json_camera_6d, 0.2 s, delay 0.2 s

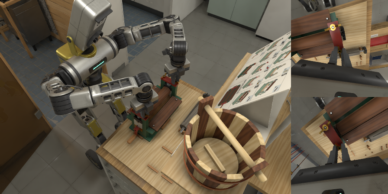R -2 76 979, 2 62 78, 83 -44 33, 13. L 150 -81 1100, 2 62 79, 90 -35 25, 13. Base. Camera 1932, -2 -62 -79
{"right": {"position": [-0.002, 0.076, 0.979], "rotation": [-0.552, -0.645, 0.529, 0.833, -0.445, 0.328], "gripper": 0.013}, "left": {"position": [0.150, -0.081, 1.100], "rotation": [-0.432, -0.705, 0.562, 0.902, -0.352, 0.252], "gripper": 0.013}, "base": [0.000, 0.000, 0.000]}

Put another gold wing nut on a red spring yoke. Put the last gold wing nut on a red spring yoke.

{"right": {"position": [-0.003, 0.077, 0.980], "rotation": [0.217, -0.770, 0.600, 0.976, 0.157, -0.152], "gripper": 0.000}, "left": {"position": [0.149, -0.079, 1.101], "rotation": [0.356, -0.740, 0.570, 0.934, 0.268, -0.236], "gripper": 0.000}, "base": [0.000, 0.000, 0.000]}
